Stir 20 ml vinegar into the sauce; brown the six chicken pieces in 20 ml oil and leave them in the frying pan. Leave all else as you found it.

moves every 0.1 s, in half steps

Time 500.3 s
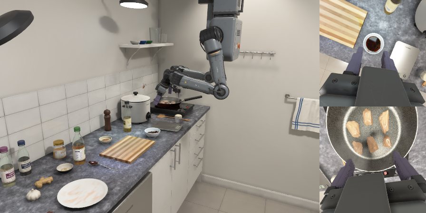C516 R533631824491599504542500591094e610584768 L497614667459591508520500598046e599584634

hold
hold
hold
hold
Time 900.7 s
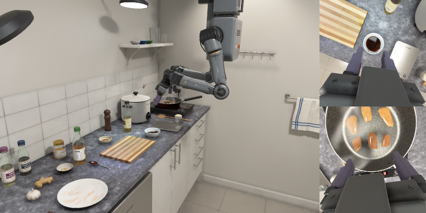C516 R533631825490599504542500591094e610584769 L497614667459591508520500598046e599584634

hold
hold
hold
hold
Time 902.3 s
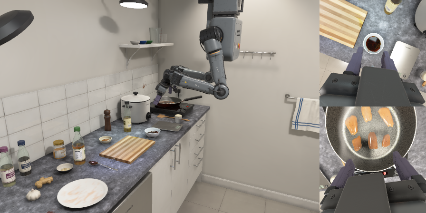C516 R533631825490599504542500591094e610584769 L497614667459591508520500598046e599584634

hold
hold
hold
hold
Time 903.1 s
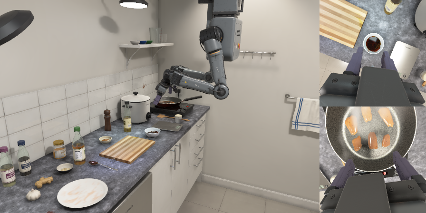C516 R533631825490599504542500591094e610584769 L497614667459591508520500598046e599584634

hold
hold
hold
hold
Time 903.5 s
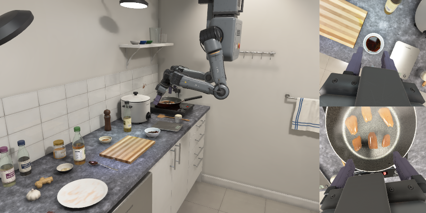C516 R533631825490599504542500591094e610584769 L497614667459591508520500598046e599584634

hold
hold
hold
hold
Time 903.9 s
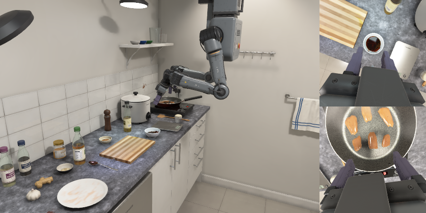C516 R533631825490599504542500591094e610584769 L497614667459591508520500598046e599584634

hold
hold
hold
hold
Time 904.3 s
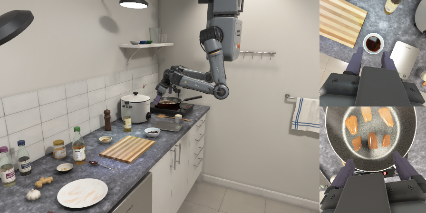C516 R533631825490599504542500591094e610584769 L497614667459591508520500598046e599584634

hold
hold
hold
hold
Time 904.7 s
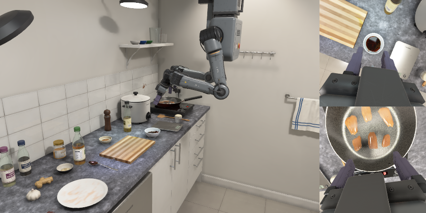C516 R533631825490599504542500591094e610584769 L497614667459591508520500598046e599584634

hold
hold
hold
hold
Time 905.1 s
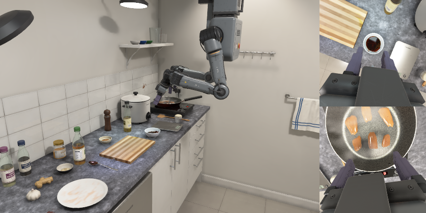C516 R533631825490599504542500591094e610584769 L497614667459591508520500598046e599584634

hold
hold
hold
hold
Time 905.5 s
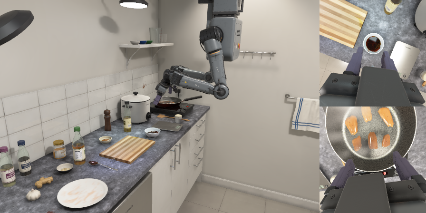C516 R533631825490599504542500591094e610584769 L497614667459591508520500598046e599584634

hold
hold
hold
hold
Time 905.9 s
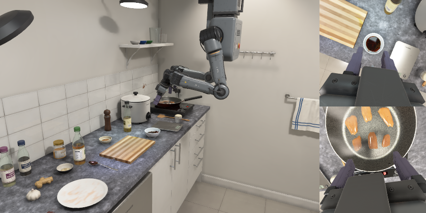C516 R533631825490599504542500591094e610584769 L497614667459591508520500598046e599584634

hold
hold
hold
hold
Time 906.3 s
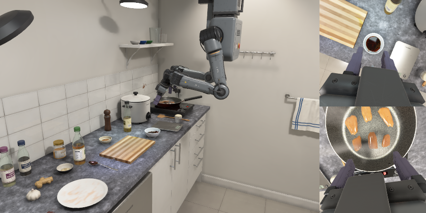C516 R533631825490599504542500591094e610584769 L497614667459591508520500598046e599584634

hold
hold
hold
hold
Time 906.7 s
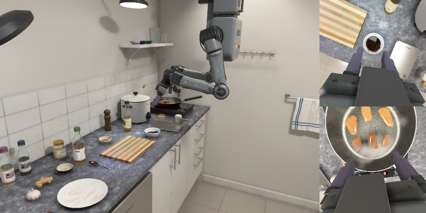C516 R533631825490599504542500591094e610584769 L497614667459591508520500598046e599584634

hold
hold
hold
hold
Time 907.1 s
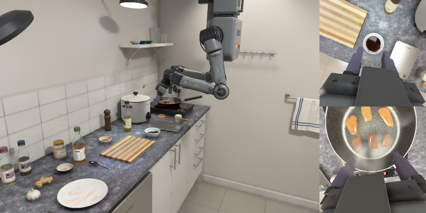C516 R533631825490599504542500591094e610584769 L497614667459591508520500598046e599584634

hold
hold
hold
hold
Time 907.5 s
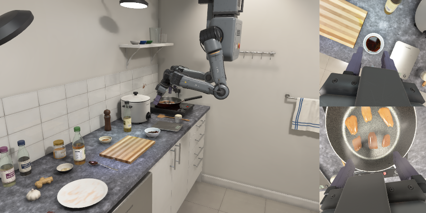C516 R533631825490599504542500591094e610584769 L497614667459591508520500598046e599584634

hold
hold
hold
hold
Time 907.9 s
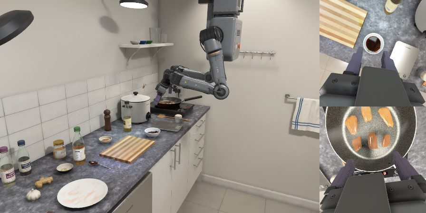C516 R533631825490599504542500591094e610584769 L497614667459591508520500598046e599584634

hold
hold
hold
hold
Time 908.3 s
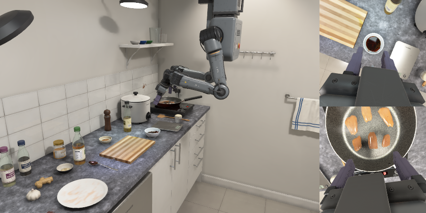C516 R533631825490599504542500591094e610584769 L497614667459591508520500598046e599584634

hold
hold
hold
hold
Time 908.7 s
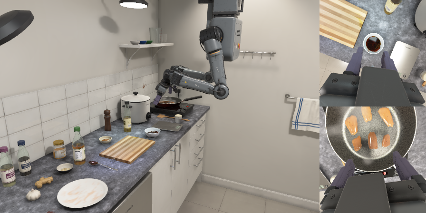C516 R533631825490599504542500591094e610584769 L497614667459591508520500598046e599584634

hold
hold
hold
hold
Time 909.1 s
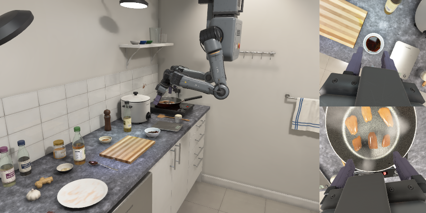C516 R533631825490599504542500591094e610584769 L497614667459591508520500598046e599584634

hold
hold
hold
hold
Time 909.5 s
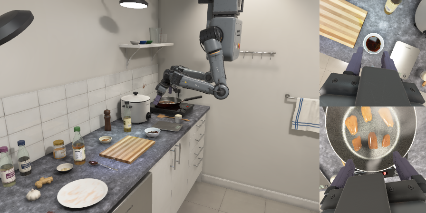C516 R533631825490599504542500591094e610584769 L497614667459591508520500598046e599584634

hold
hold
hold
hold
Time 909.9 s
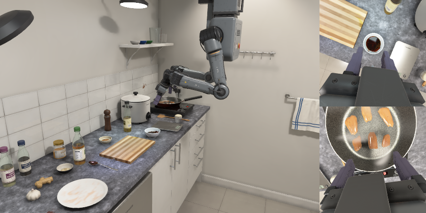C516 R533631825490599504542500591094e610584769 L497614667459591508520500598046e599584634

hold
hold
hold
hold
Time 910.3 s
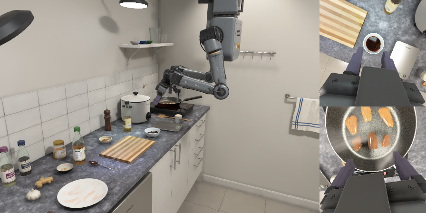C516 R533631825490599504542500591094e610584769 L497614667459591508520500598046e599584634

hold
hold
hold
hold
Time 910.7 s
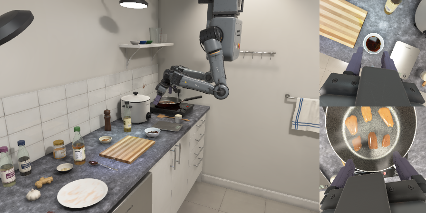C516 R533631825490599504542500591094e610584769 L497614667459591508520500598046e599584634

hold
hold
hold
hold
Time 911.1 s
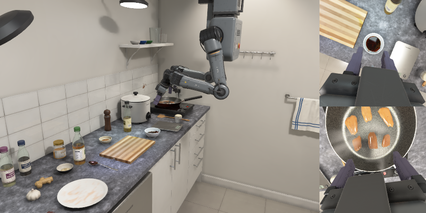C516 R533631825490599504542500591094e610584769 L497614667459591508520500598046e599584634

hold
hold
hold
hold
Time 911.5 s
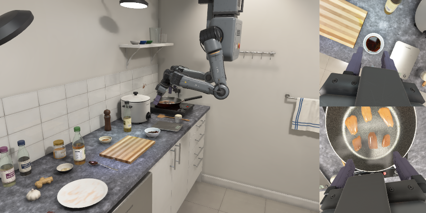C516 R533631825490599504542500591094e610584769 L497614667459591508520500598046e599584634

hold
hold
hold
hold
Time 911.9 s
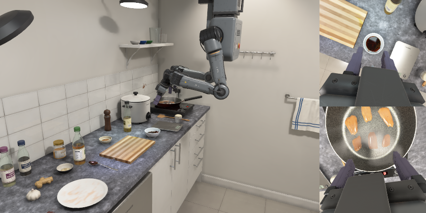C516 R533631825490599504542500591094e610584769 L497614667459591508520500598046e599584634

hold
hold
hold
hold
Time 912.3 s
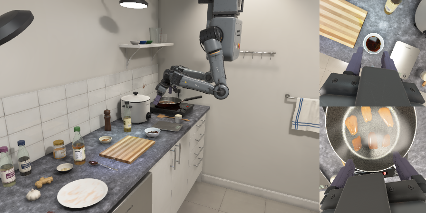C516 R533631825490599504542500591094e610584769 L497614667459591508520500598046e599584634

hold
hold
hold
hold
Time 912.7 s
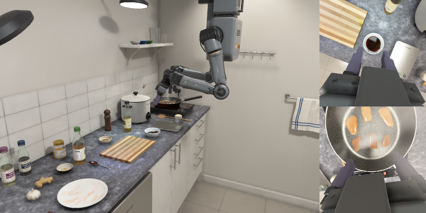C516 R533631825490599504542500591094e610584769 L497614667459591508520500598046e599584634

hold
hold
hold
hold
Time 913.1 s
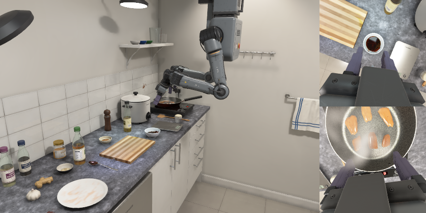C516 R533631825490599504542500591094e610584769 L497614667459591508520500598046e599584634

hold
hold
hold
hold
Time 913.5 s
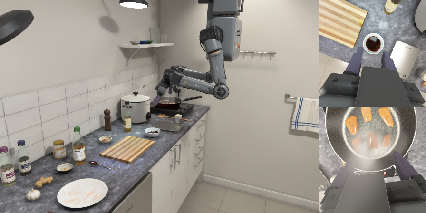C516 R533631825490599504542500591094e610584769 L497614667459591508520500598046e599584634

hold
hold
hold
hold
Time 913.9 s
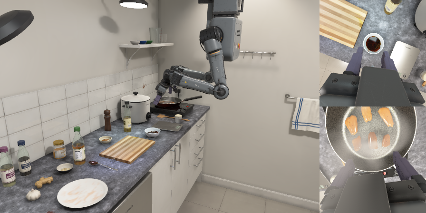C516 R533631825490599504542500591094e610584769 L497614667459591508520500598046e599584634

hold
hold
hold
hold
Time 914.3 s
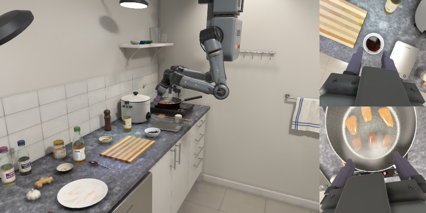C516 R533631825490599504542500591094e610584769 L497614667459591508520500598046e599584634

hold
hold
hold
hold
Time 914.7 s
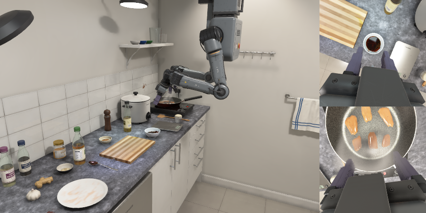C516 R533631825490599504542500591094e610584769 L497614667459591508520500598046e599584634

hold
hold
hold
hold
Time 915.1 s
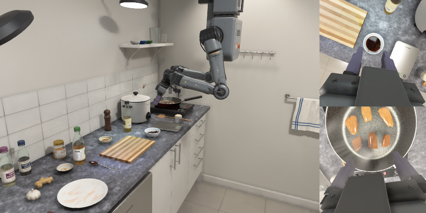C516 R533631825490599504542500591094e610584769 L497614667459591508520500598046e599584634

hold
hold
hold
hold
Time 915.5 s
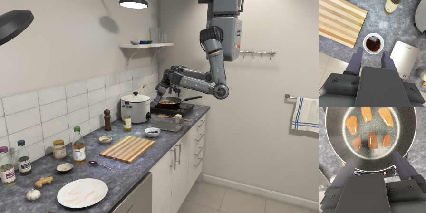C516 R533631825490599504542500591094e610584769 L497614667459591508520500598046e599584634

hold
hold
hold
hold
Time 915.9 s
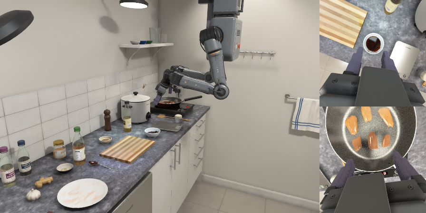C516 R533631825490599504542500591094e610584769 L497614667459591508520500598046e599584634

hold
hold
hold
hold
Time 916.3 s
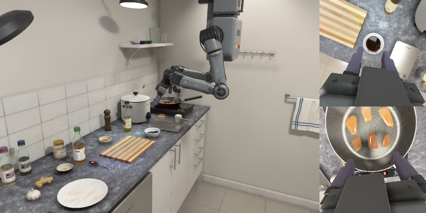C516 R533631825490599504542500591094e610584769 L497614667459591508520500598046e599584634

hold
hold
hold
hold
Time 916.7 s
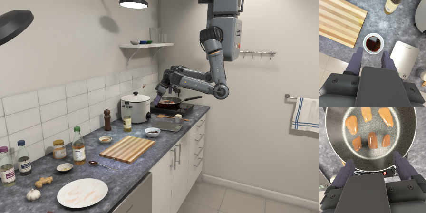C516 R533631825490599504542500591094e610584769 L497614667459591508520500598046e599584634

hold
hold
hold
hold
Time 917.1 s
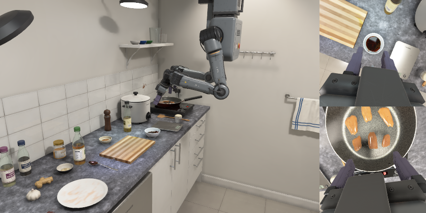C516 R533631825490599504542500591094e610584769 L497614667459591508520500598046e599584634

hold
hold
hold
hold
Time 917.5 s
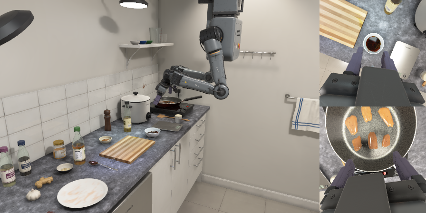C516 R533631825490599504542500591094e610584769 L497614667459591508520500598046e599584634

hold
hold
hold
hold
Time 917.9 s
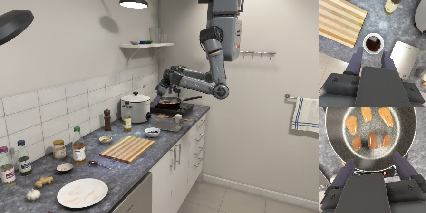C516 R533631825490599504542500591094e610584769 L497614667459591508520500598046e599584634

hold
hold
hold
hold
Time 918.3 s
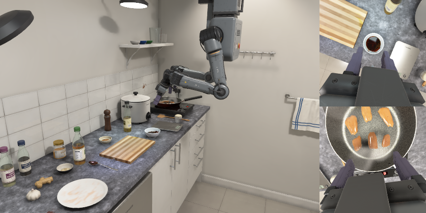C516 R533631825490599504542500591094e610584769 L497614667459591508520500598046e599584634

hold
hold
hold
hold
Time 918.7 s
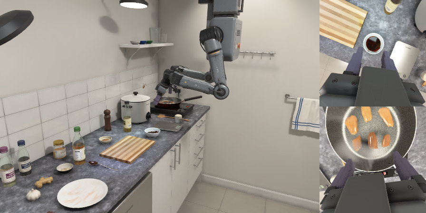C516 R533631825490599504542500591094e610584769 L497614667459591508520500598046e599584634

hold
hold
hold
hold
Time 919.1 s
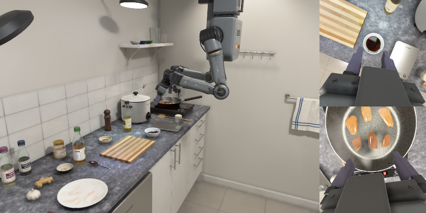C516 R533631825490599504542500591094e610584769 L497614667459591508520500598046e599584634

hold
hold
hold
hold
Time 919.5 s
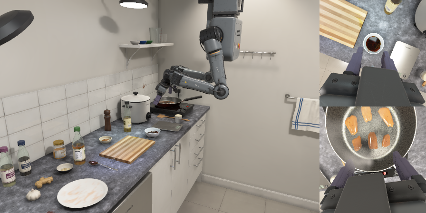C516 R533631825490599504542500591094e610584769 L497614667459591508520500598046e599584634

hold
hold
hold
hold
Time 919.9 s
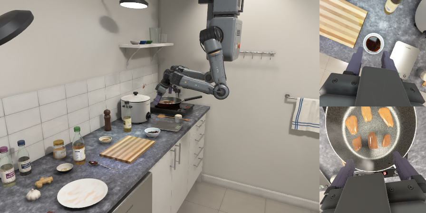C516 R533631825490599504542500591094e610584769 L497614667459591508520500598046e599584634

hold
hold
hold
hold
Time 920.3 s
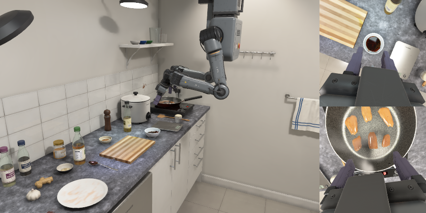C516 R533631825490599504542500591094e610584769 L497614667459591508520500598046e599584634

hold
hold
hold
hold
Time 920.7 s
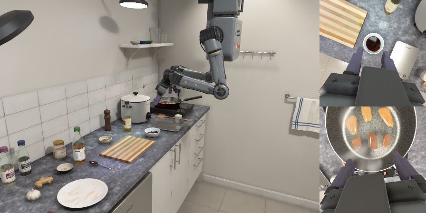C516 R533631825490599504542500591094e610584769 L497614667459591508520500598046e599584634

hold
hold
hold
hold
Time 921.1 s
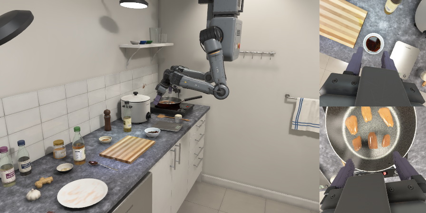C516 R533631825490599504542500591094e610584769 L497614667459591508520500598046e599584634

hold
hold
hold
hold
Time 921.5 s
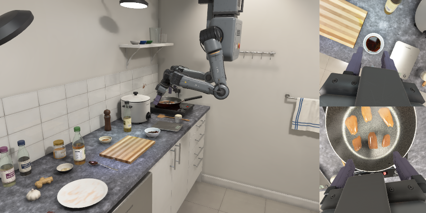C516 R533631825490599504542500591094e610584769 L497614667459591508520500598046e599584634

hold
hold
hold
hold
